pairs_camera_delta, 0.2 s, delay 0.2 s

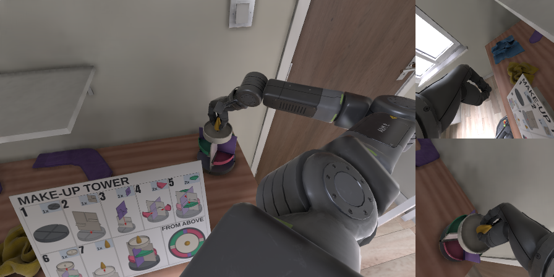R 37 -52 701, -3 68 73, -63 -58 51, 17, tips 15 30 124, 21 62 125, 4 61 125, -12 56 122, -28 59 109. L -378 122 287, 0 70 72, 93 -25 25, 0, tips 13 -40 123, 23 -46 124, 7 -50 125, -10 -41 61, -21 -40 55. Base. Head -52 45. Camera 675, 0 -70 -71

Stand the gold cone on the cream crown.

R: position x=+0 y=+7 z=+7 grip=-15 thumb thumb_x=+1 thumb_y=+15 thumb_z=-4 index index_x=-1 index_y=-9 index_z=-3 middle middle_x=+0 middle_y=-5 middle_z=-2 ring ring_x=+0 ring_y=+0 ring_z=+0 little little_x=+0 little_y=+0 little_z=+0 | L: rotation rx=+0.0 ry=+0.0 rz=+0.0 grip=+1 thumb thumb_x=+1 thumb_y=-4 thumb_z=-1 index index_x=+1 index_y=-2 index_z=+0 middle middle_x=+0 middle_y=+1 middle_z=+0 ring ring_x=+0 ring_y=+0 ring_z=+0 little little_x=+0 little_y=+0 little_z=+0
